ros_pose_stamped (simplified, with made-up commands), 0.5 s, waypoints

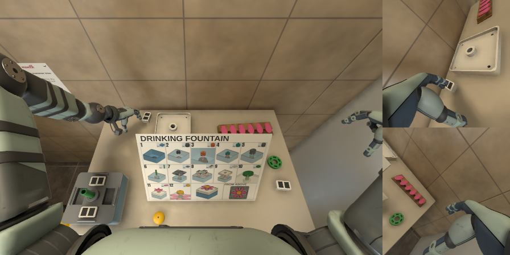R 343 -448 315, 0 0 -100, 100 0 0, 81, tips 13 -11 103, 20 89 104, 5 90 105, -8 34 56. L 534 261 93, 0 0 -100, -85 52 0, 72, tips 12 3 105, 20 -81 106, 6 -82 105, -8 -34 55. Base. Head 0 57. Camera 124 0 700, 54 0 -84, 0 -100 0
right_pose: {position: {x: 0.3430, y: -0.4476, z: 0.3150}, orientation: {x: -0.707, y: -0.707, z: 0.000, w: 0.001}}
right_gripper: {position: 0.0806}
right_thumb: {thumb_x: 0.0126, thumb_y: -0.0106, thumb_z: 0.1032}
right_index: {index_x: 0.0197, index_y: 0.0889, index_z: 0.1043}
right_middle: {middle_x: 0.0052, middle_y: 0.0896, middle_z: 0.1053}
right_ring: {ring_x: -0.0084, ring_y: 0.0336, ring_z: 0.0557}
left_pose: {position: {x: 0.5340, y: 0.2610, z: 0.0928}, orientation: {x: -0.489, y: 0.872, z: 0.000, w: 0.002}}
left_gripper: {position: 0.0720}
left_thumb: {thumb_x: 0.0125, thumb_y: 0.0031, thumb_z: 0.1046}
left_index: {index_x: 0.0201, index_y: -0.0813, index_z: 0.1056}
left_middle: {middle_x: 0.0056, middle_y: -0.0817, middle_z: 0.1050}
left_ring: {ring_x: -0.0082, ring_y: -0.0337, ring_z: 0.0550}
base: {forward: 0.0000, left: 0.0000, turn_left: 0.000}
head: {pan: -0.001, tilt: 0.998}

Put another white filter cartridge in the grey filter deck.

right_pose: {position: {x: 0.3431, y: -0.4481, z: 0.3147}, orientation: {x: -0.707, y: -0.707, z: 0.000, w: 0.001}}
right_thumb: {thumb_x: 0.0125, thumb_y: -0.0103, thumb_z: 0.1033}
right_index: {index_x: 0.0193, index_y: 0.0890, index_z: 0.1043}
right_middle: {middle_x: 0.0048, middle_y: 0.0896, middle_z: 0.1053}
right_ring: {ring_x: -0.0085, ring_y: 0.0339, ring_z: 0.0555}
left_pose: {position: {x: 0.6267, y: 0.2295, z: 0.0680}, orientation: {x: -0.647, y: 0.762, z: -0.002, w: 0.005}}
left_gripper: {position: 0.0722}
left_thumb: {thumb_x: 0.0126, thumb_y: 0.0030, thumb_z: 0.1046}
left_index: {index_x: 0.0202, index_y: -0.0812, index_z: 0.1057}
left_middle: {middle_x: 0.0056, middle_y: -0.0815, middle_z: 0.1050}
left_ring: {ring_x: -0.0082, ring_y: -0.0337, ring_z: 0.0551}
base: {forward: -0.0001, left: 0.0002, turn_left: 0.000}
head: {pan: -0.003, tilt: 0.997}
